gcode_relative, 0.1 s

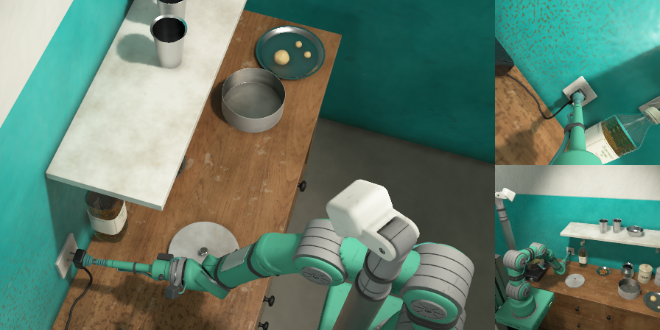R 72 749 131, -13 98 -12, 46 16 87, 0. Camera -495 279 1704, 51 10 -86, 28 -96 5

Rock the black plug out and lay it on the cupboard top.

G91 G1 X0.1 Y-9.0 Z-0.5 A-2.1 B1.6 C-1.4 S0.0
